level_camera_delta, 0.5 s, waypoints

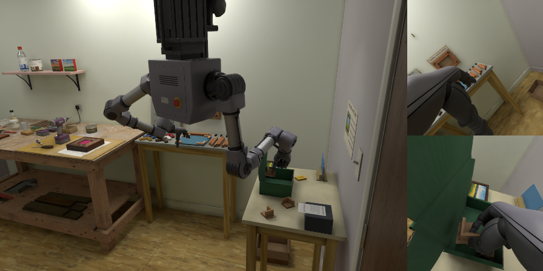R 349 677 1372, -40 91 -8, 44 27 85, 0, tips 15 35 124, 21 56 125, 5 44 63, -12 42 56, -28 40 51. L -164 638 1775, 15 97 21, -56 26 -79, 96, tips 15 12 123, 26 -105 124, 5 -106 125, -16 -106 122, -40 -102 103. Base. Camera 811, -1 32 95, 100 4 0

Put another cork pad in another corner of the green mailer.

R490511506499500500501t502510497i499490496m500500500r500500500l500500500 L501500499500500500500i500500500m500500500 B500500500
